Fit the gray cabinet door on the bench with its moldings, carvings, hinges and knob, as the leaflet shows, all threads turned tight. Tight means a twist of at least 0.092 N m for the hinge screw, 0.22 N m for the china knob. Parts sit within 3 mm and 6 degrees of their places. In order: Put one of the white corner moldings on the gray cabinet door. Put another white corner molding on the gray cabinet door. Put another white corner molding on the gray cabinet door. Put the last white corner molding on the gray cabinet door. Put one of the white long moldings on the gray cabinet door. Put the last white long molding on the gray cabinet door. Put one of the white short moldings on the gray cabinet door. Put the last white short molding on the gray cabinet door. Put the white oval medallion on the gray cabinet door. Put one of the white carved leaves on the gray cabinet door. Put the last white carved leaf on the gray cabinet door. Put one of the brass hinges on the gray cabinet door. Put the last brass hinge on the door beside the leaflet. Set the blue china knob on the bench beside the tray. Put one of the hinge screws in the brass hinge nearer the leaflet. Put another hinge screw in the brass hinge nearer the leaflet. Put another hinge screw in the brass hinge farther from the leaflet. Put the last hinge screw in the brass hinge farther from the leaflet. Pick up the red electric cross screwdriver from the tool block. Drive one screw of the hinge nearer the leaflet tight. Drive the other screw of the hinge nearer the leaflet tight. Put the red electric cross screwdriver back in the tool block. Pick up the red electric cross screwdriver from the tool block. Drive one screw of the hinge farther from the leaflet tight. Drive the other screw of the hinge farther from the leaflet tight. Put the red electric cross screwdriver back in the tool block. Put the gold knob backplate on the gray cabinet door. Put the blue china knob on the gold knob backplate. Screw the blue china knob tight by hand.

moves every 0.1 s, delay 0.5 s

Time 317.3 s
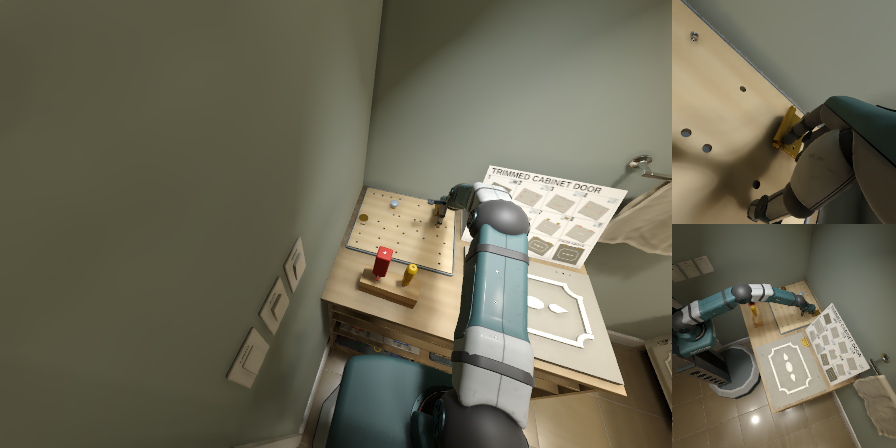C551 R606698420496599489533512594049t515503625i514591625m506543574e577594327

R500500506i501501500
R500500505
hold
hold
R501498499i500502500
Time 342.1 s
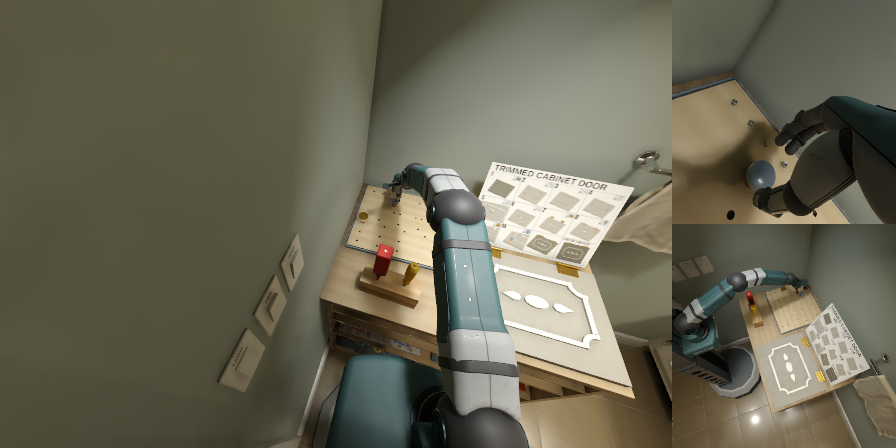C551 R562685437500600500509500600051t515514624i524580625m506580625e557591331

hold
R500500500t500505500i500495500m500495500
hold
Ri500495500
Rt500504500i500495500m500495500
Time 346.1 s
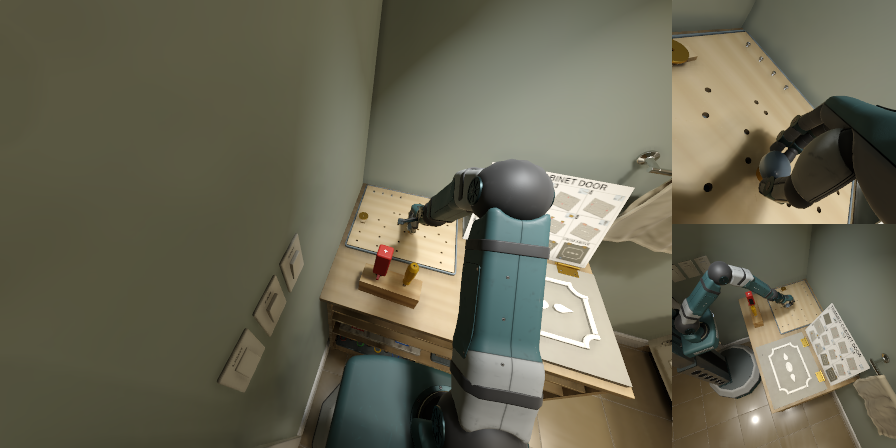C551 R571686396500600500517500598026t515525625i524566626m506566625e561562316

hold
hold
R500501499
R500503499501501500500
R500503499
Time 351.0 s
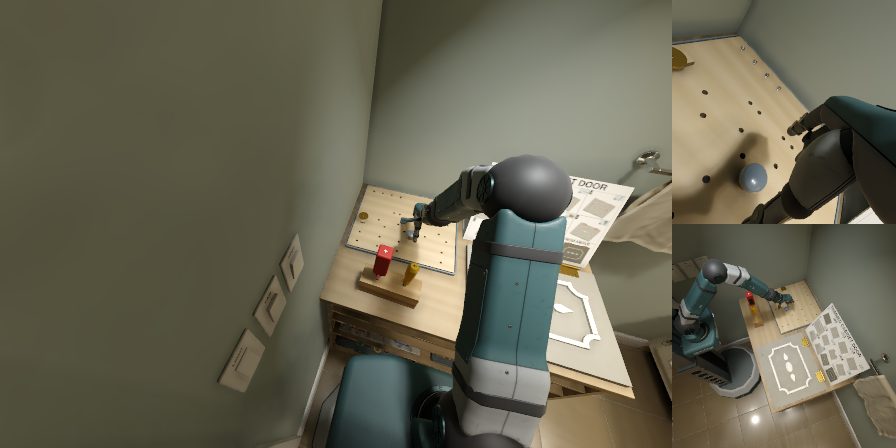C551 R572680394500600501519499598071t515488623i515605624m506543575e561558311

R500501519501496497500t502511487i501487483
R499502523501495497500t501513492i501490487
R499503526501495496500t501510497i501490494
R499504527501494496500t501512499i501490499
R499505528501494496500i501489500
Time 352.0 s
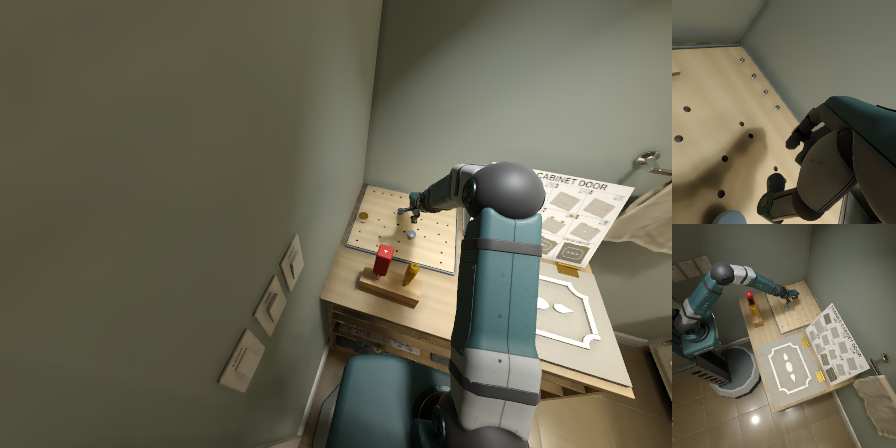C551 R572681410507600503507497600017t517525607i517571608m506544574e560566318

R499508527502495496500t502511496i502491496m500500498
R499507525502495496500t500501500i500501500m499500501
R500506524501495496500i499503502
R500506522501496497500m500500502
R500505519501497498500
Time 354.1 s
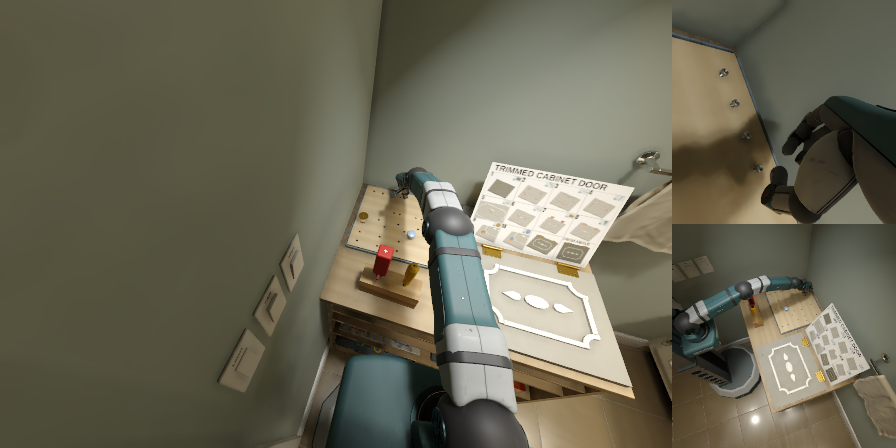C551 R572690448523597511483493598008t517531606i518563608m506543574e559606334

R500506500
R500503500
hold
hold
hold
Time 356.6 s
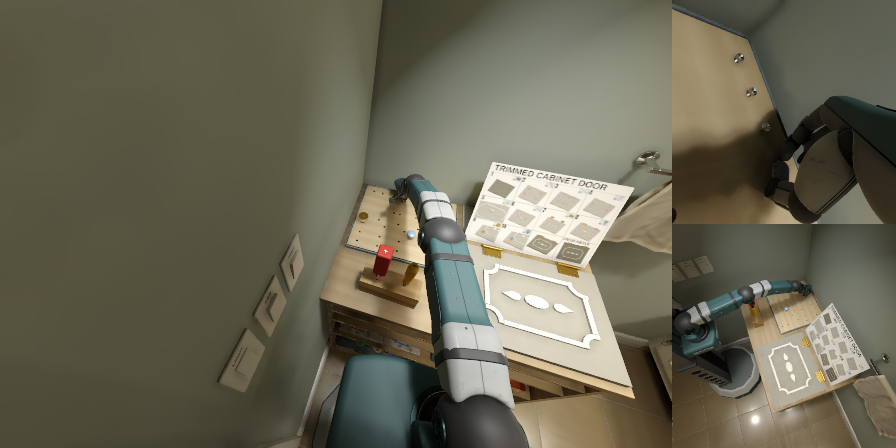C551 R572699449523597511483493598000t518536606i519555608m506544568e559616334

R501482484
R503485469
R513489458500502500500
R524492454500505500500
R532495455499506500500
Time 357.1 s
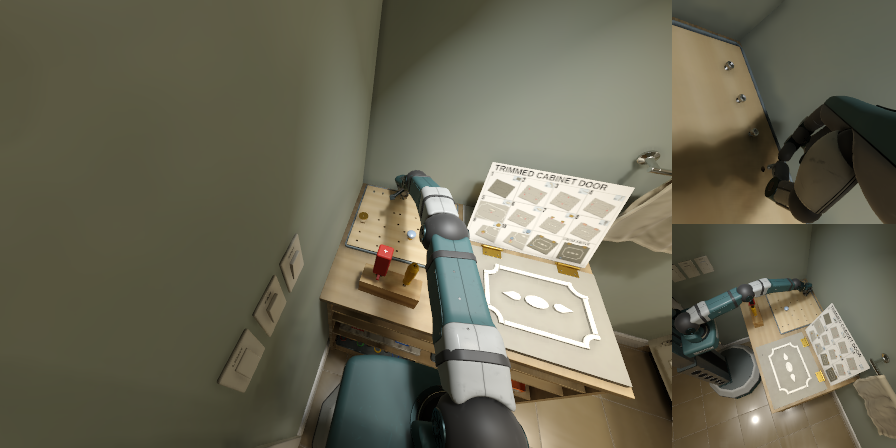C551 R572693449523597511483493598000t517536606i519555608m506544564e559612334

R536496457499507500500
R539497459499508500500
R542498460499508500500
R543498462499508500500
R544498463499509500500
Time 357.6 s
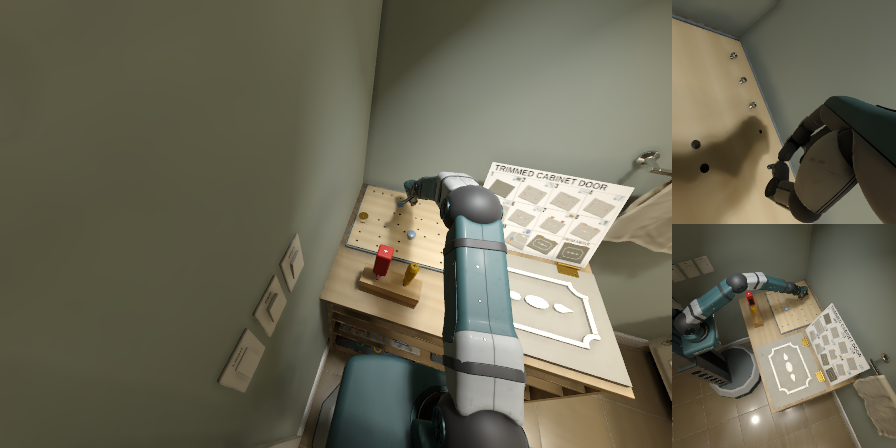C551 R579687431523597511487492599000t517536606i519555608m506544563e562586329

R545498464499509500500
R545498464499509500500
R546498465500510500500
R546499466500510500500
R548499467499510500500
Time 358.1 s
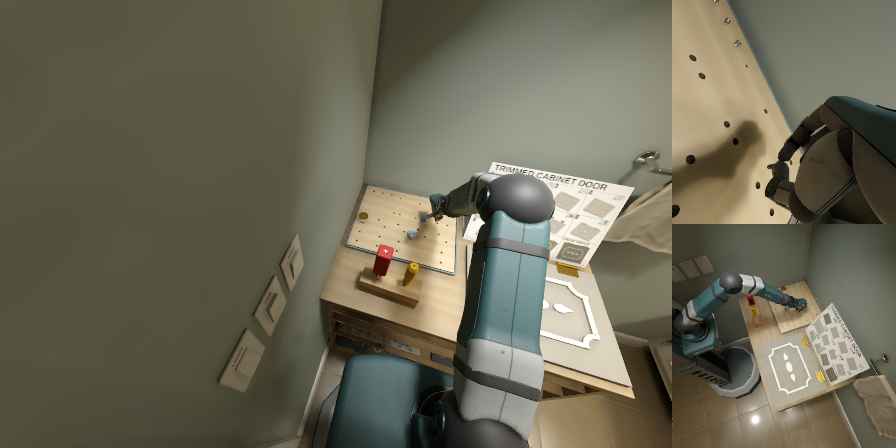C551 R601685408525597507503492600000t517536606i519555608m506544563e572571319

R548499467499510500500
R548499467500510500500
R548499468500510500500
R549500469500510500500
R549500470500510500500
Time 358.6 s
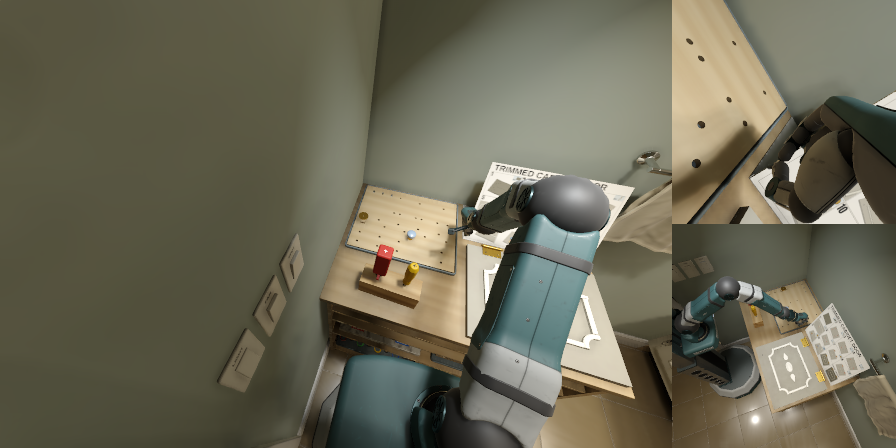C551 R624684390525597502520493598000t517536606i519555608m506544563e583566311

R550500471500510500500
R550500471500510500500
R550501471500509500500
R551501472500509499500
R552501474500509499500
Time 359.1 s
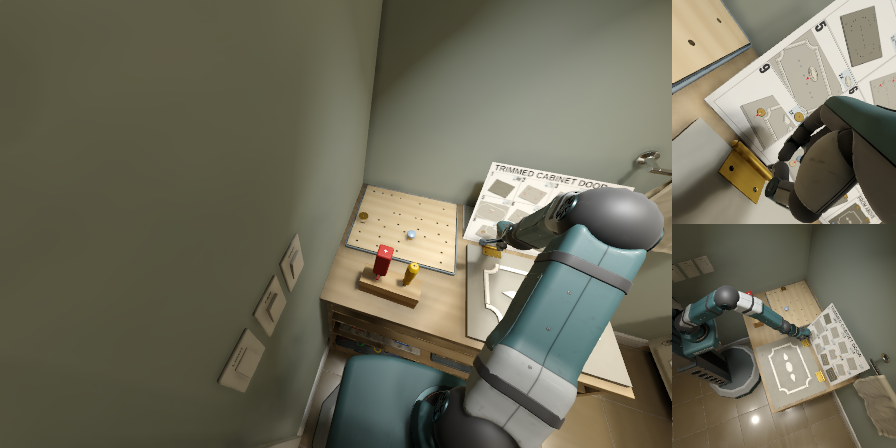C551 R649684374525597497538493592000t517536606i519555608m506544563e593566304

R552502476500509500500
R553502478500508500500
R553502480500507500500
R551503486500506499500
R547504492500505499500
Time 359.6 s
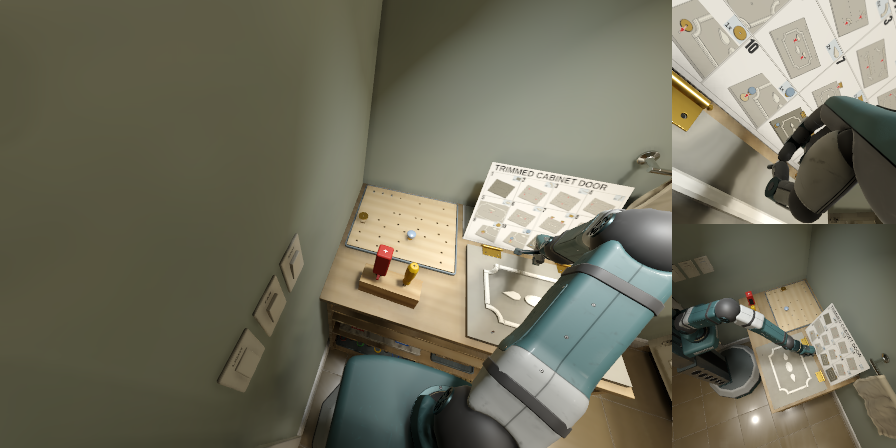C551 R674685360524597493553493584000t517536606i519555608m506544563e604571298

R537505500
R527505505500502500500
R515507507
R508509505
R503509503
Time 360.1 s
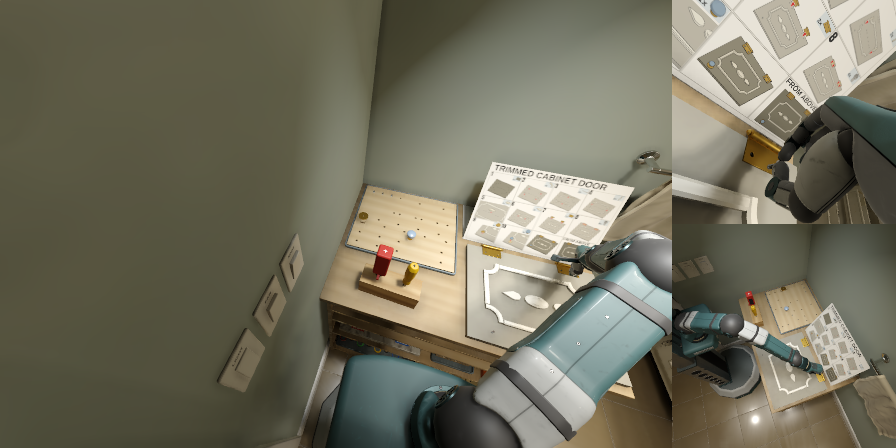C551 R701686352523597490564493577000t517536606i519555608m506544563e615583294

R501507501
R499505500500500499500
R499502500
hold
hold
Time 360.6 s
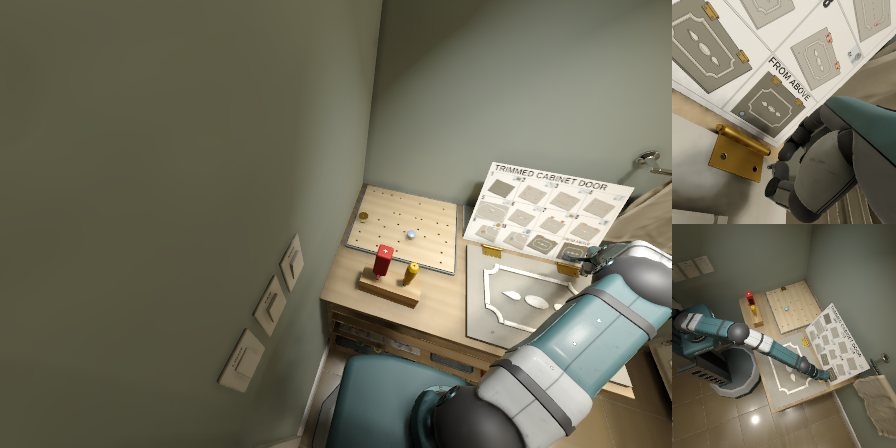C551 R709690354522597489565494576000t517536606i519555608m506544563e618593294

R499503501498498500500
R498506502496496501500
R499506501496497501500
R500504501
R500503500
R500502500
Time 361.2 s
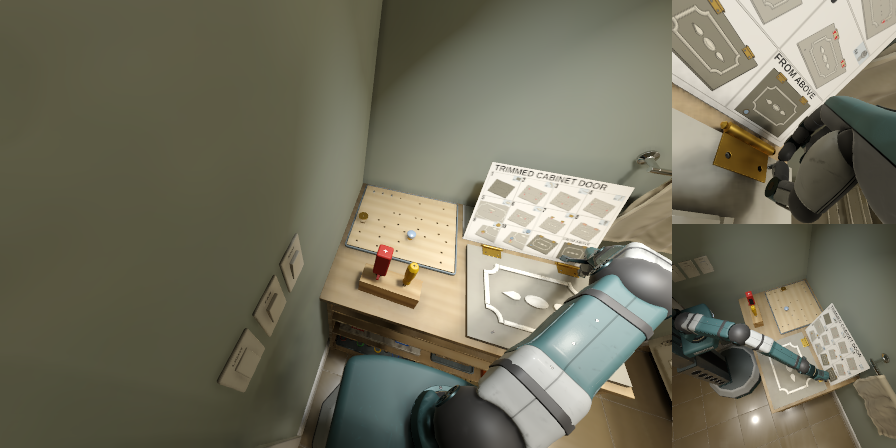C551 R709692354523597490565493576000t517536606i519555608m506544563e619594295

R501501500
R501501500
hold
R500501500
hold
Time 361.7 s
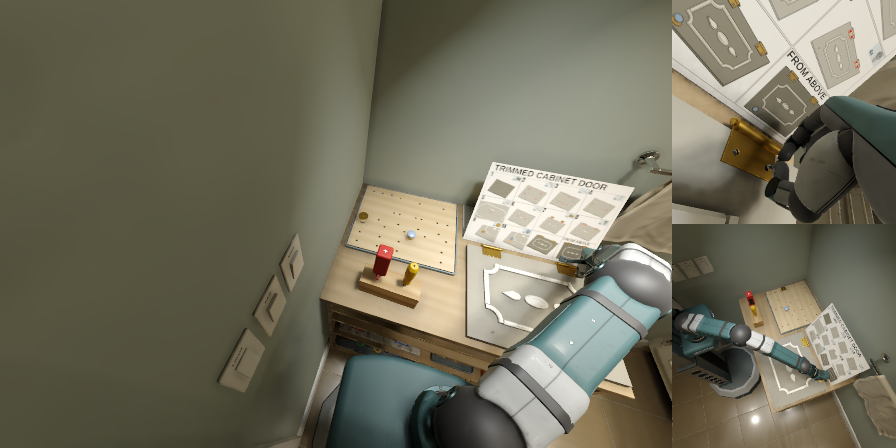C551 R708694355522597486562497579000t517536606i519555608m506544563e619597295

hold
hold
hold
hold
R500501500
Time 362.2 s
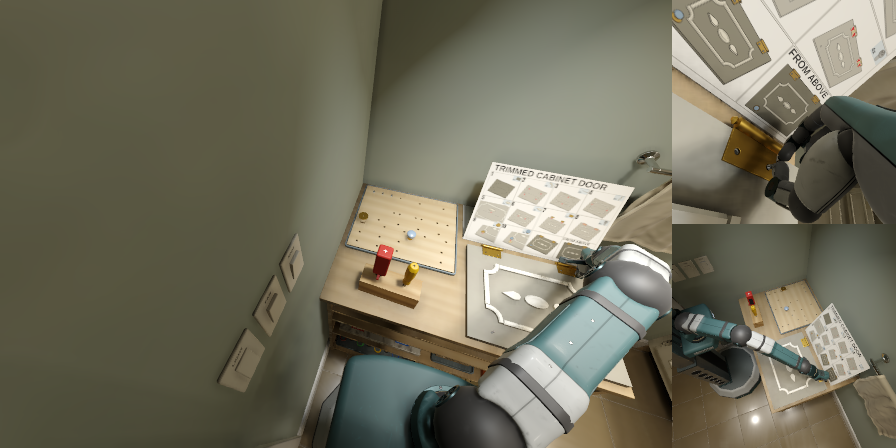C551 R709695355522597486562497578000t517536606i519555608m506544563e619598295

R500502500
R500502500
R500502500
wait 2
Rt501504498i501497498
Rt500501500i500499500
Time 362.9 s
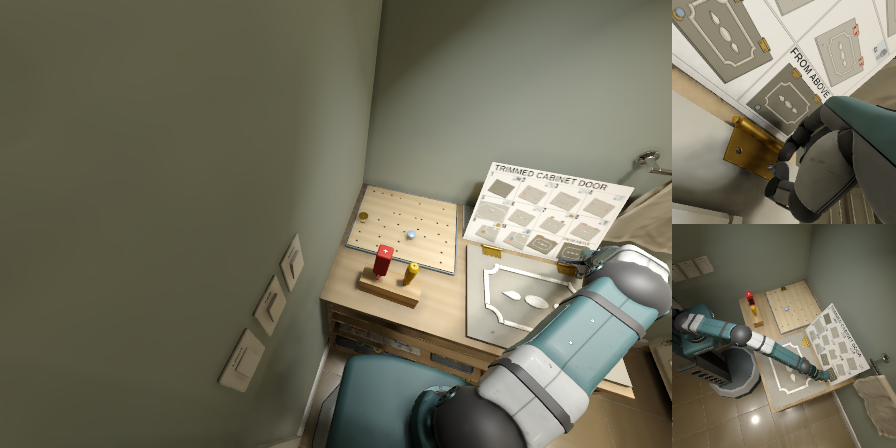C551 R709695355522597486562497578000t517535607i519554608m506544563e619598295

Rt500498500i500502500
Rt500495501i499505500
Rt500493500i499509500m500500502
R500500500t500495500m500500506
Rt500500499
Rm500500506
Rm500499505
Rm500499504
R500498500m500500502
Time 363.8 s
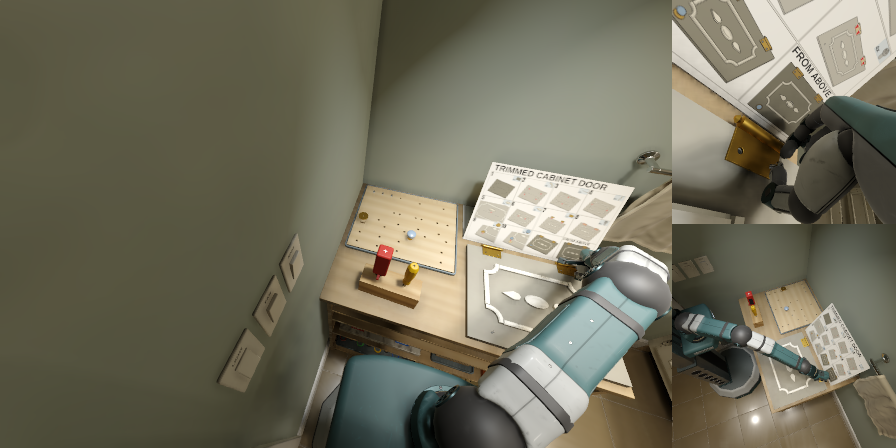C551 R709696355522597486562497579008t518530607i518560608m506544564e619599295

R500496500m500500502
R500493500
R500490500
R499486500
R497484500
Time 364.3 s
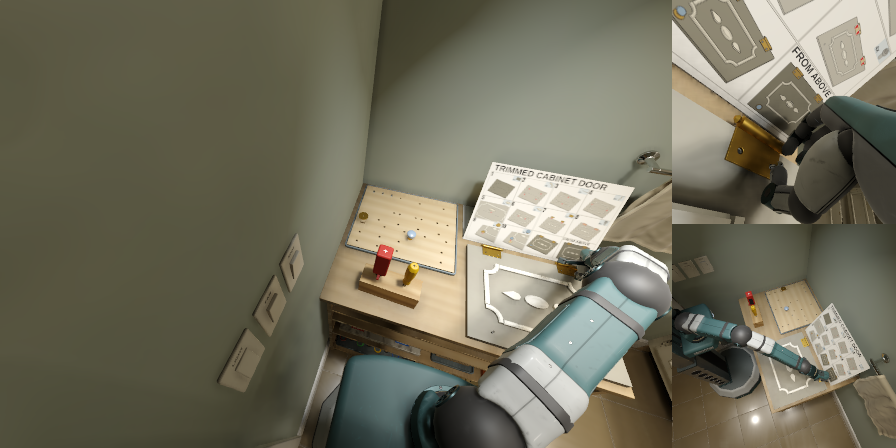C551 R709696355522597486562497578007t518531606i518563608m506543573e619599295

R497486500
R499492500
hold
hold
hold
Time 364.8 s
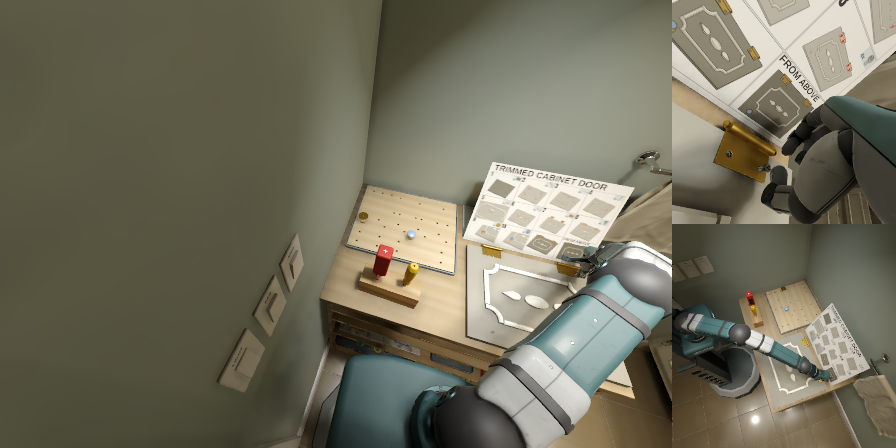C551 R708691355522597486562497579007t518531606i518563608m507543574e619595295

R490499501500499500500t500499500
R480499502500498500500
R468498504500497500500
R459498506501496500500
R452498509501495500500
R448499512501495501500
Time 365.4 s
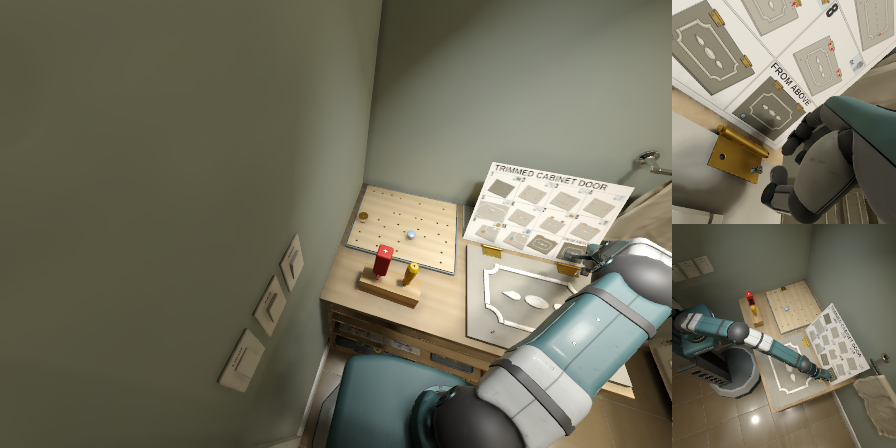C551 R708688355522597486562497579007t518531606i518563608m507543574e618592295

R447499514501494501500
R448500516501493501500
R448500519501493501500
R448500521501492501500
R449500523501492501500
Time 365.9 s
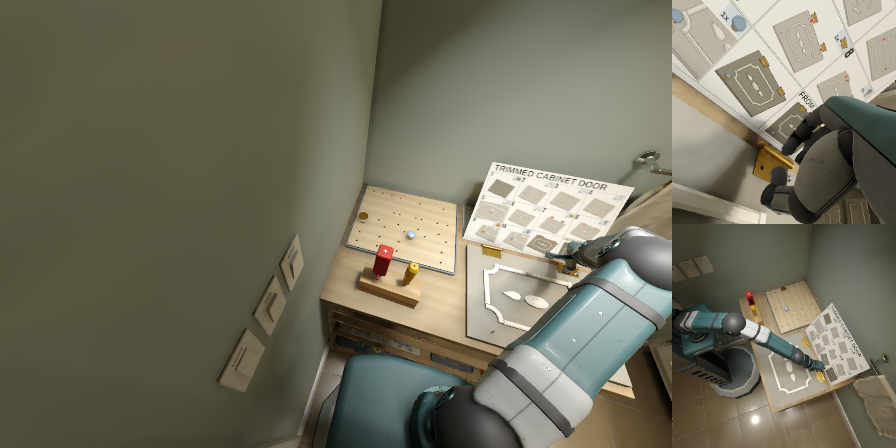C551 R691687357524597489557496582008t518530606i518563608m507543574e611580296

R449500524501492501500
R450501525501492501500
R450501526501491501500
R451501528501491501500
R451501529501491501500
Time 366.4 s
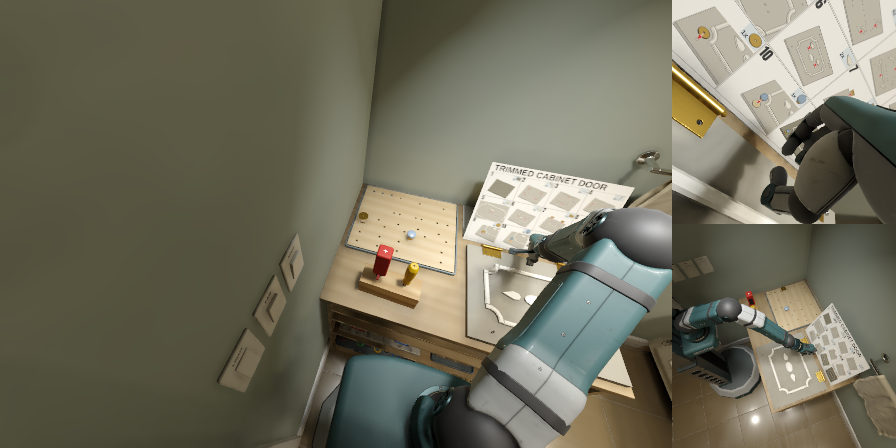C551 R661687367524597494545494589008t518530606i518563608m507543574e598569302

R452501529501491501500
R453501530501491501500
R453501532501492501500
R454501533501492501500
R455501534501492501500
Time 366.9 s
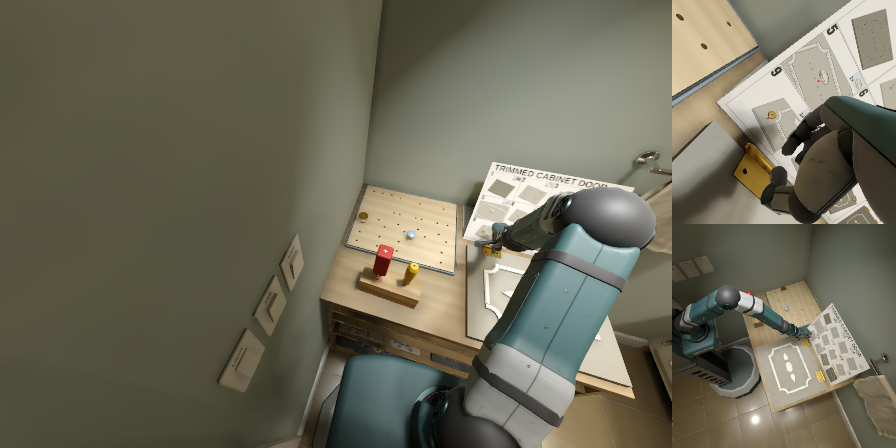C551 R638687379524597499533493594008t518530606i518563608m507543574e590567307

R455502534501492501500
R456502535501492501500
R457501537501492501500
R458501537501493501500
R459502538501493501500
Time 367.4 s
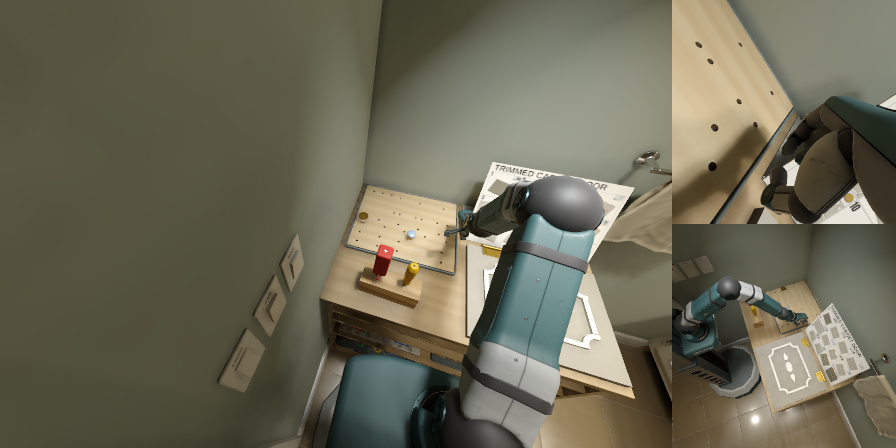C551 R615687395522597504518492598008t518530606i518563608m507543574e579568314

R460502539501493501500
R462502540501494501500
R463502541501494501500
R465502542501494501500
R469502539501495500500
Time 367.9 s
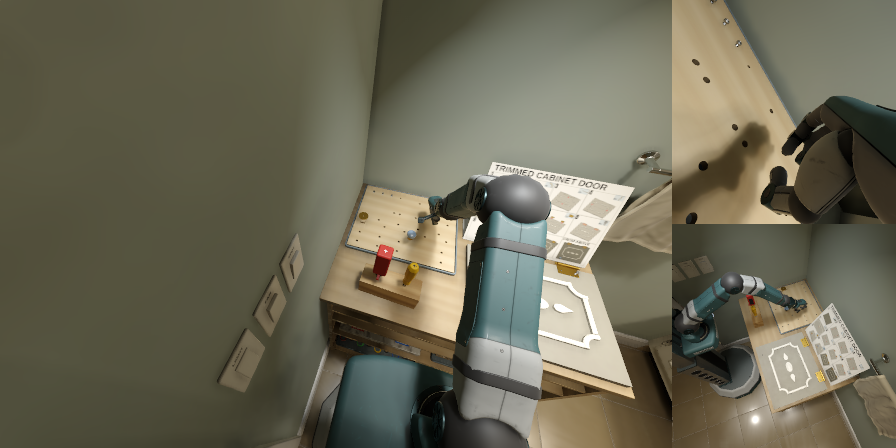C551 R591688415519598508502491600008t518530606i518563608m507543574e567577324

R474502535501496500500
R480501528501497500500
R486501522501498500500
R490501517
R492501514501499500500
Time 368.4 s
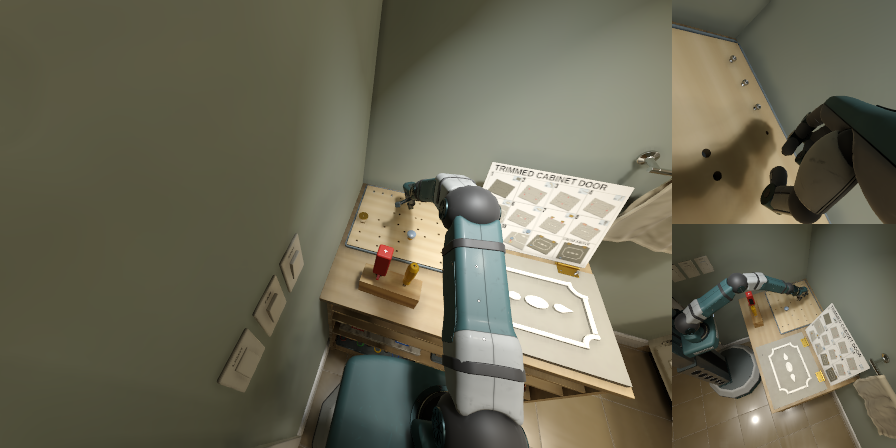C551 R573690435517598510492491599008t518530606i518563608m507543574e561589330

R495500508
hold
hold
hold
R499509503
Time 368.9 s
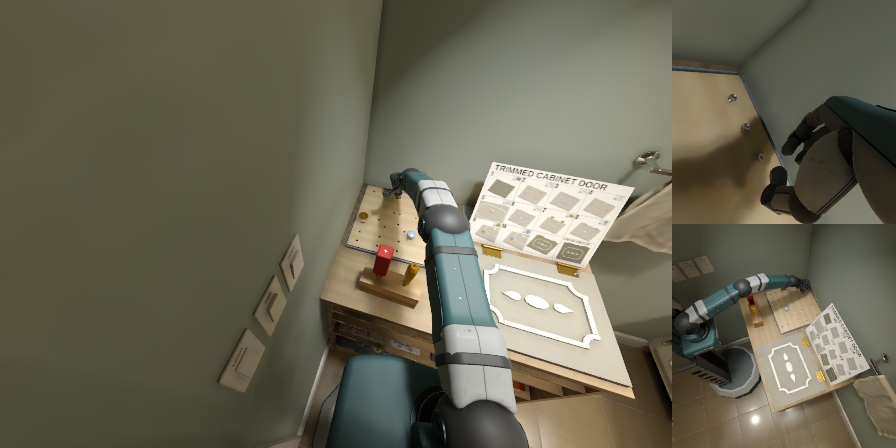C551 R564690449517598512487490599008t518530606i518563608m507543574e556606334

R499518504
R500520503
R500514502
R500509500
R500506500
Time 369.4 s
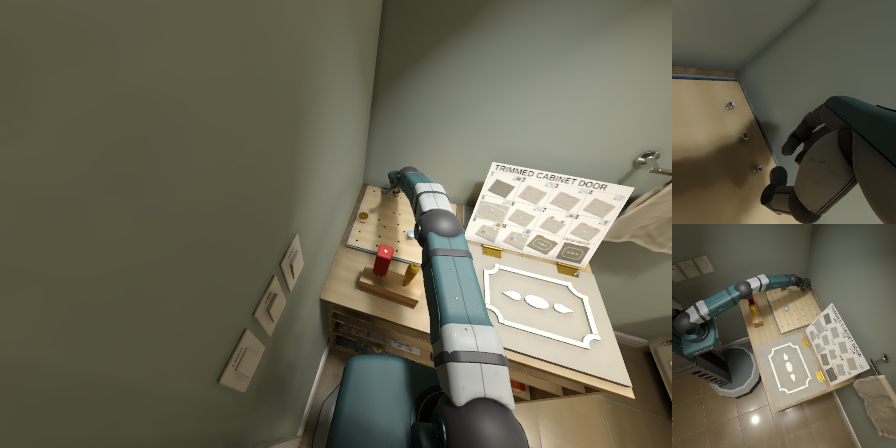C551 R563690451517598513486489599008t518530606i518563608m507543574e556609334

hold
hold
hold
Rt500505500i500495500
hold
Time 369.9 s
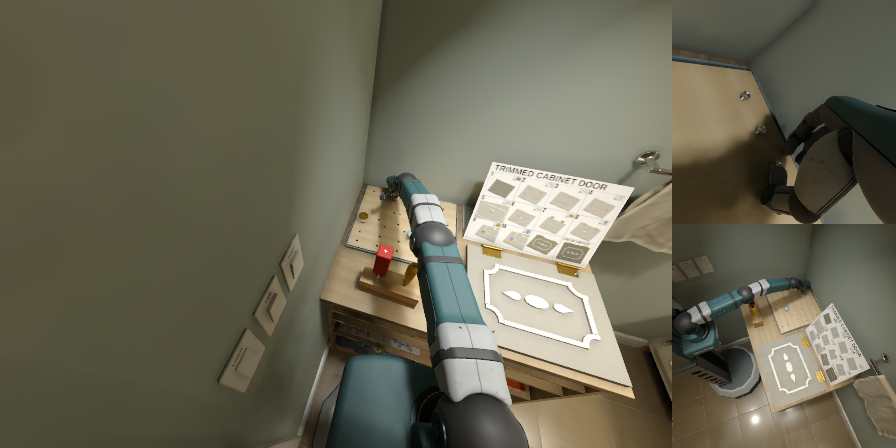C551 R562699452516598513486490599008t518530606i518563608m507543574e556621334

Ri501495500
Rt500502500i501494500
Ri501495500
Rt500497500i500495499
Rt500499500i500499499
Rt500502498i500498498m500500497
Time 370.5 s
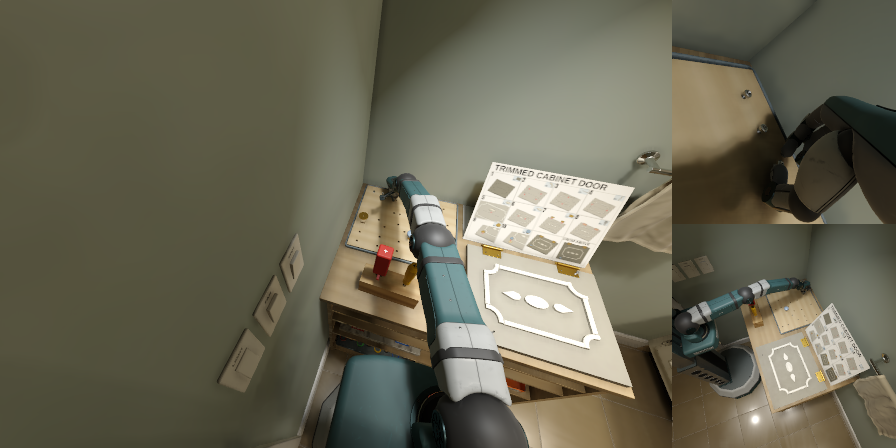C551 R562699452516598513486489599003t518533606i518560608m507543574e556621334

Rt501504498
Rt501504498i501497499m500500497
Rm500500497
Rt500503499m500500497
Rm500500497
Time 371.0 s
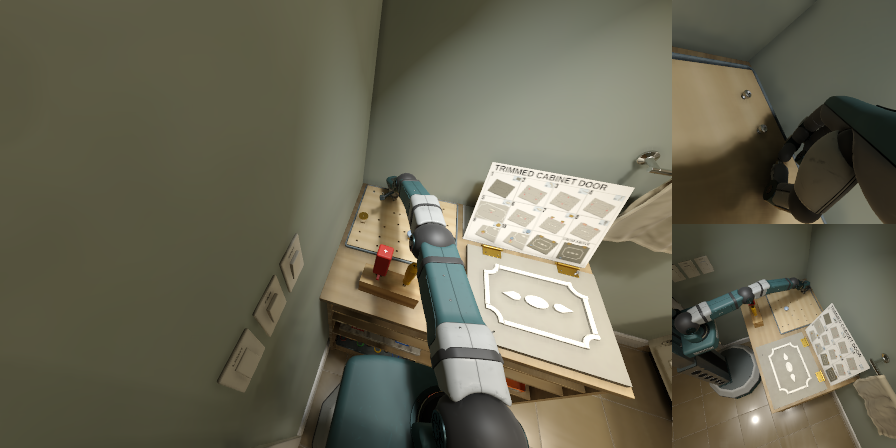C551 R562699452516598513486489599000t517533606i519554608m507543574e556621334

R500499500t500505498i500495497m500500497
R500497500t501506497i501494497m500500497
R500494500t501507497m500500497
R500492500m500500497
R500488500
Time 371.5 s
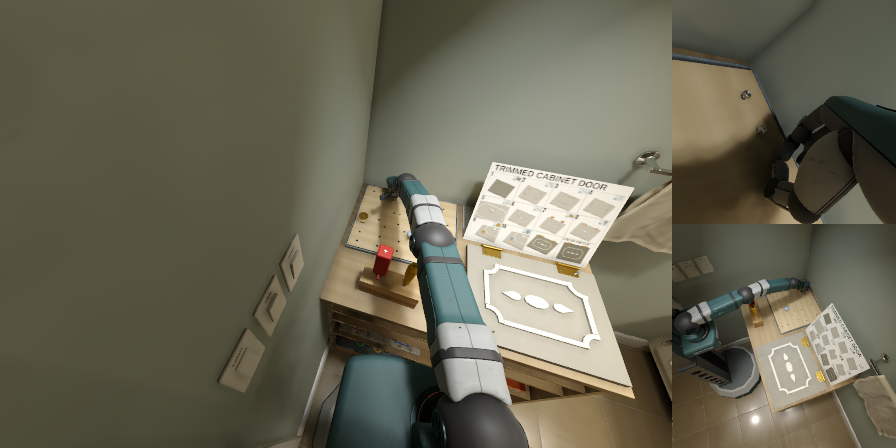C551 R562698452516598513486489599000t518535606i519554608m507543570e556621334

R500483500i500493497m500501498
R504481493
R511482479500502500500
R522486466500504500500
R532490460500505500500
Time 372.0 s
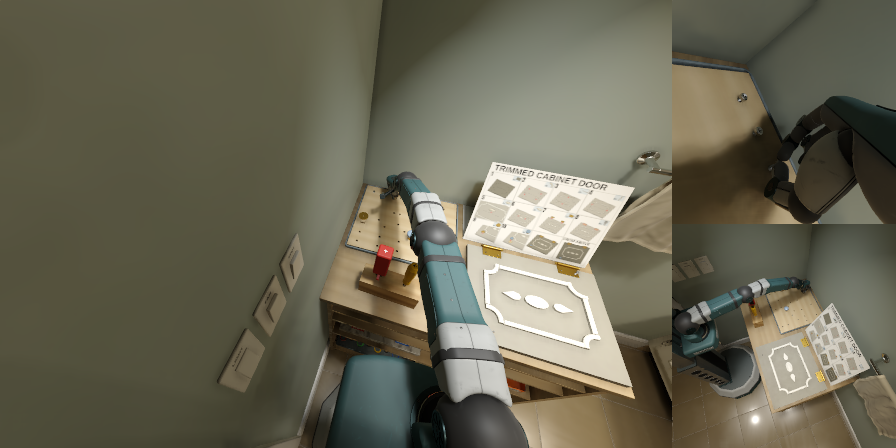C551 R562696452516598513486489599000t518535606i520554608m507543565e556618334

R539495460499507500500
R543497461499507500500
R544497463499508500500
R546497463499508500500
R547498464499508500500
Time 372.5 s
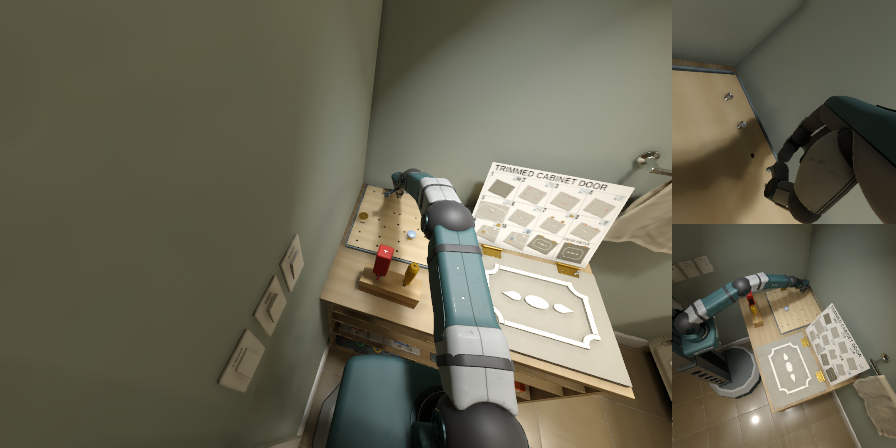C551 R567688445517598513489489599000t518535606i519554609m507544563e558597332

R547498465499509500500
R547498466499509500500
R547498466499509500500
R548499466500509500500
R548499466500510500500
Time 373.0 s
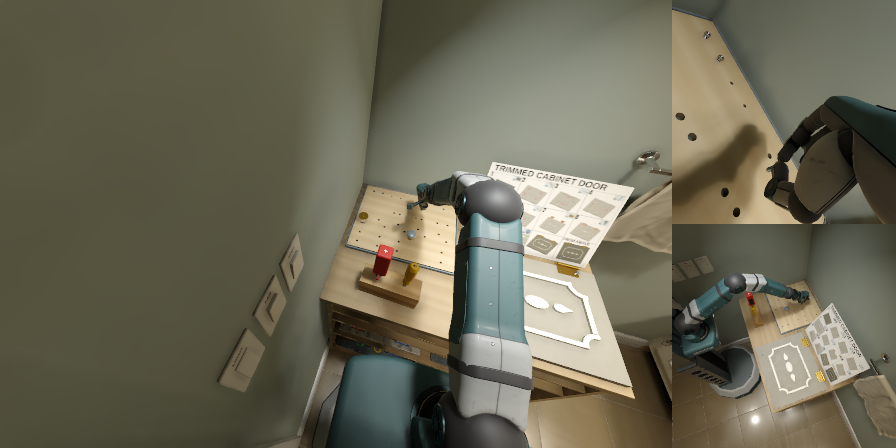C551 R588686425518598511502489599000t518535606i519554609m507544563e567579325

R549499466500510500500
R549499466499510500500
R549499467499509500500
R549499468500509499500
R549500468500510499500
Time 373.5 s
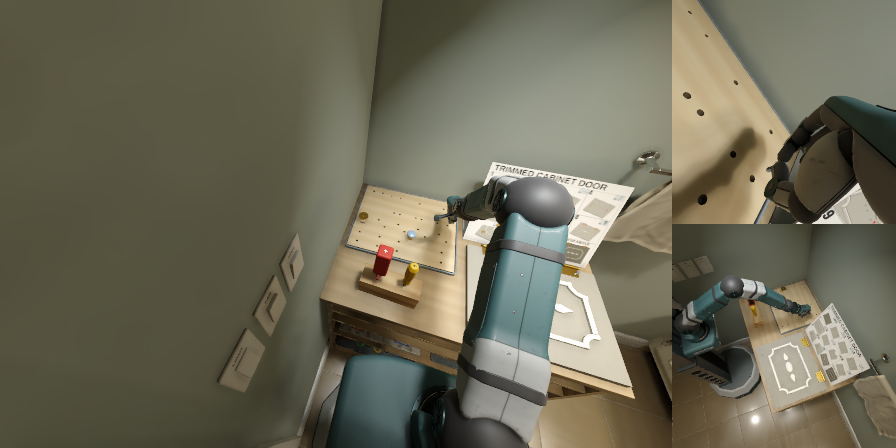C551 R612685407519598507518489598000t518535606i519554609m507544563e577572318

R550500468500510500500
R550501468500510500500
R550501469500510500500
R551501469500510500500
R551501470500509500500
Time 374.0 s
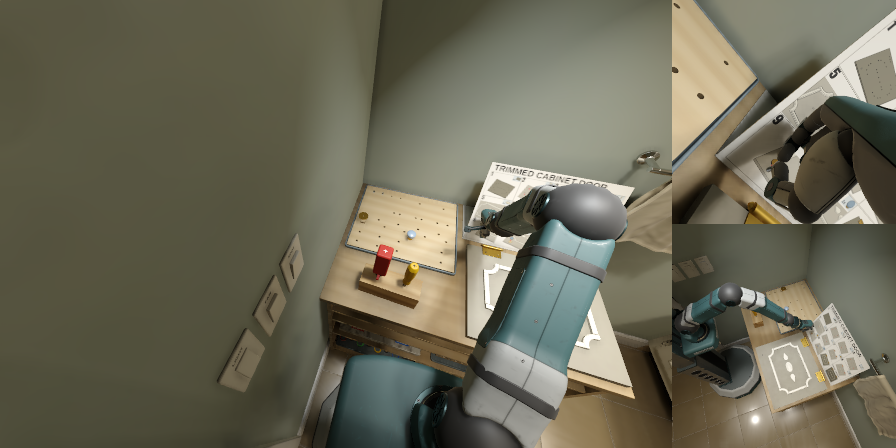C551 R639684388521598503536489592000t518535606i519554609m507544563e590569309

R551501470500509500500
R551502471500509500500
R550502473500508500500
R548504477500507499500
R542504483500506499500
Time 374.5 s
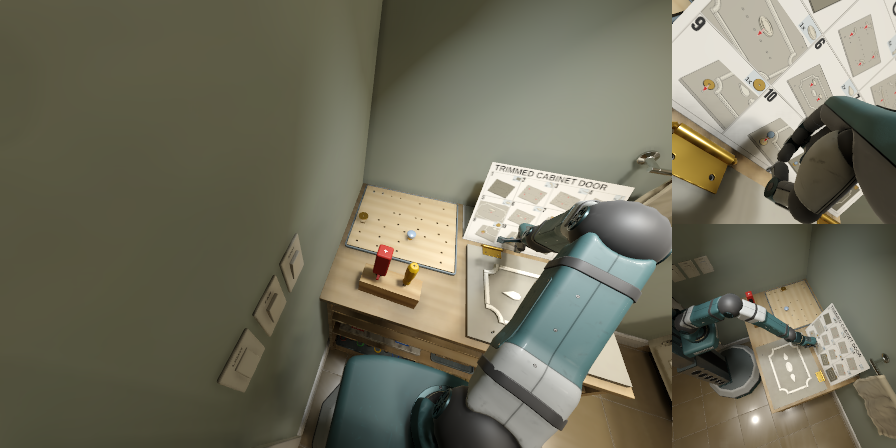C551 R662685374521598500551489585000t518535606i519554609m507544563e599571303

R535505489500505500500
R524506495
R514509499
R506510502
R502509502
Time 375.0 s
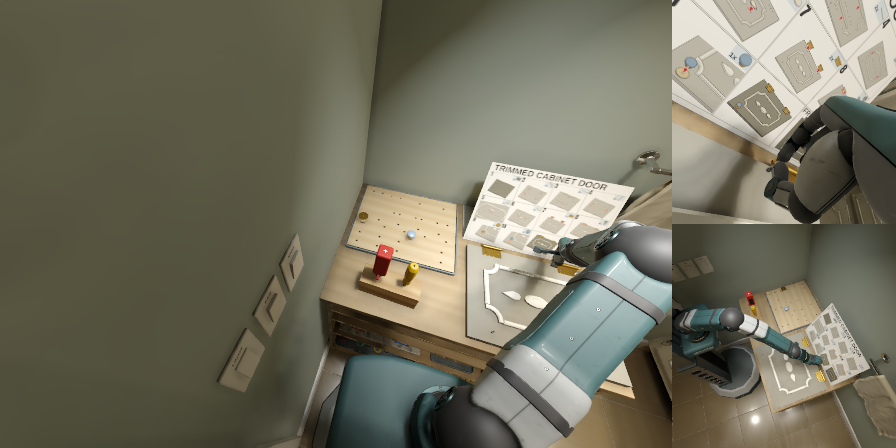C551 R688686360520598496564490576000t518535606i519554609m507544563e610578297

R500507500
hold
hold
hold
R499502501502502500500
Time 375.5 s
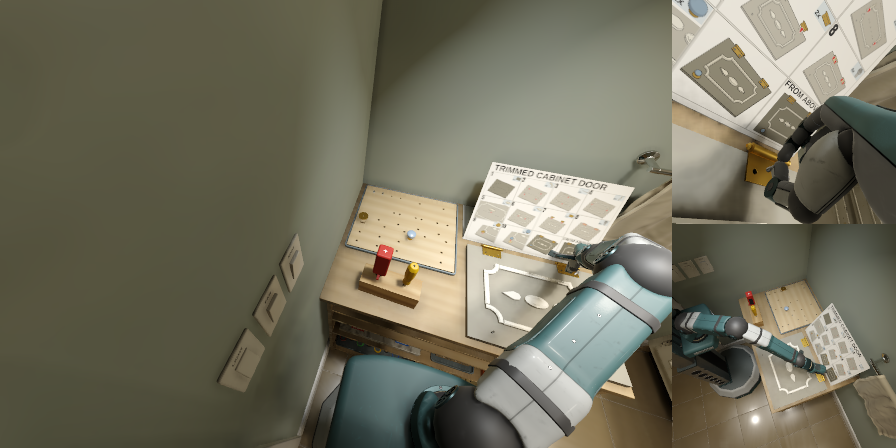C551 R699690358520598495567490573000t518535606i519554609m507544563e615587296

R498505501503503501500
R499506501502502501500
R500504500t500504498i501495496m500501499
R501503500t500503499i501497497m500501500
Rm500500502
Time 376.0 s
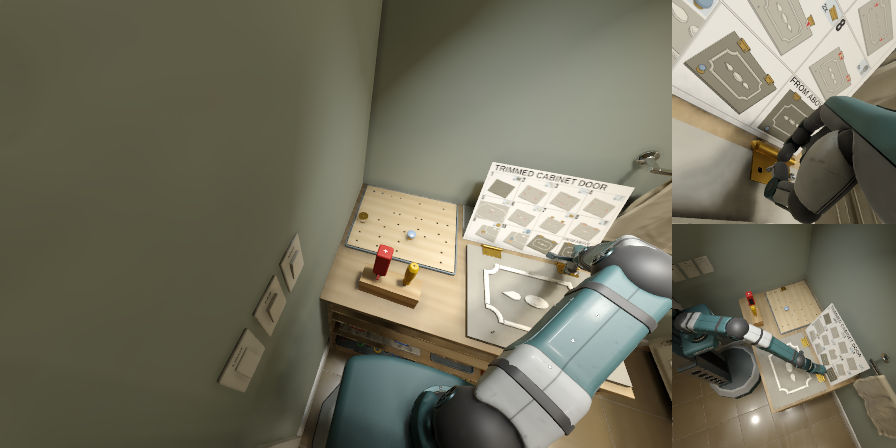C551 R699692358520598496567489573000t518535606i519554609m507544563e615588296

R501501500
R501501500m500499502
R500502500
hold
Rt500504498i500496498
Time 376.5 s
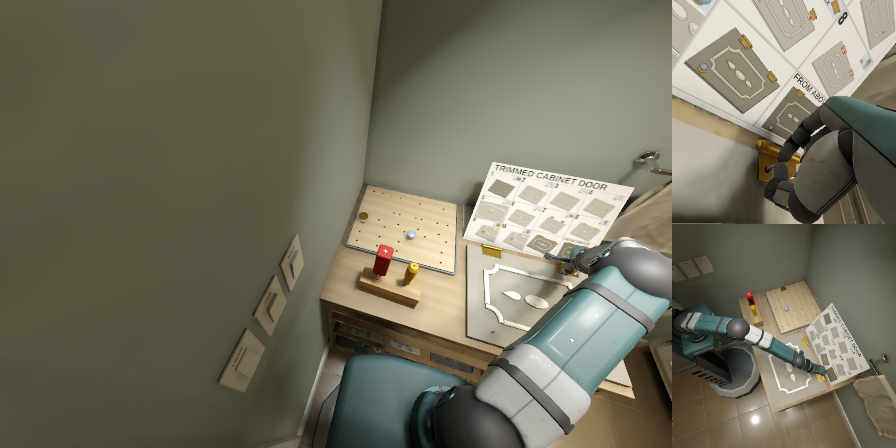C551 R699694358519598497570488571000t518535607i519553608m507545563e616589296

Rt500505498
Ri501495498m500501499
Rt501506497m500501498
Rt501507497i501494497
R500501500
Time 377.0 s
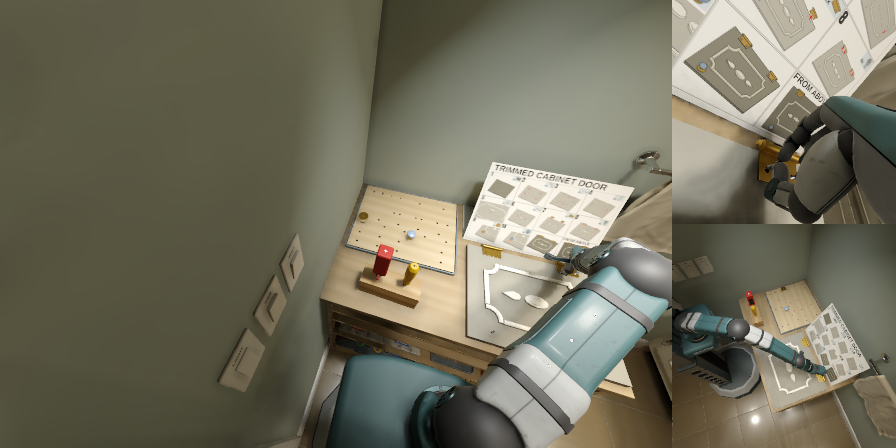C551 R699694358519598498569488571000t517535607i519554608m507544565e616590297

R500500500
R500499500t501507496
R500498500
hold
hold
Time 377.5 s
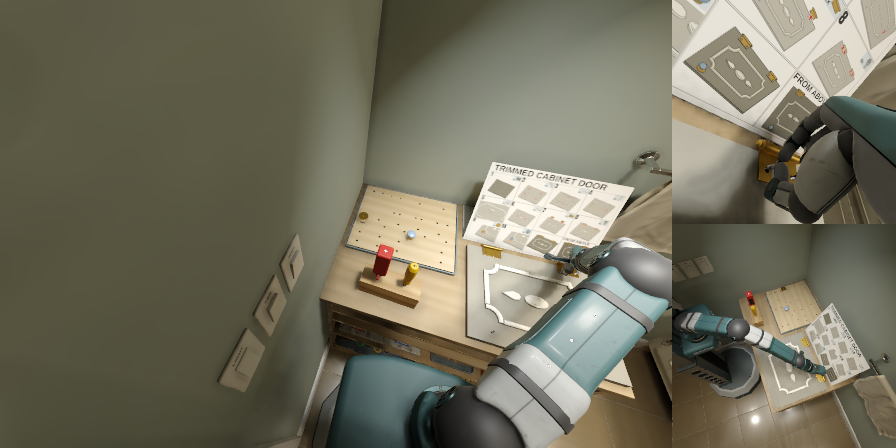C551 R699694358519598498569488571000t517535607i519553608m507545563e616590297

hold
R500500500497498501500
R500499500494497503500
R500500501493496504500
R500500501494496503500
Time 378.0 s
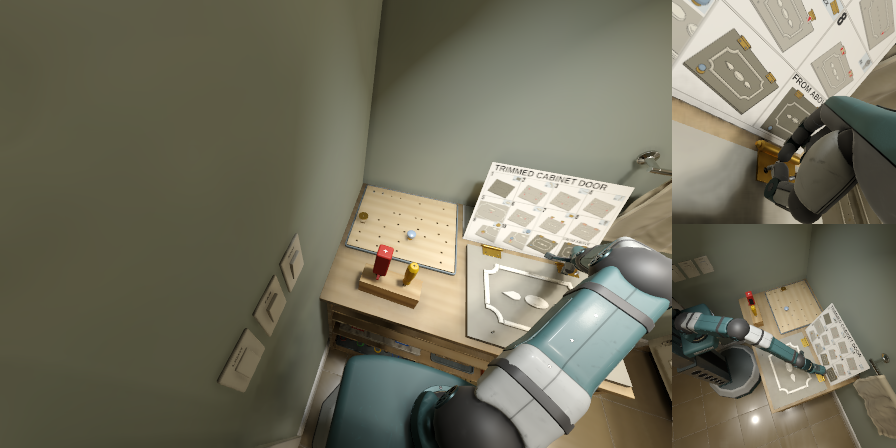C551 R699694358519598497569488571000t518535607i519554608m507545563e616589296

R499500501496497502500
R499500500
hold
hold
R501501500
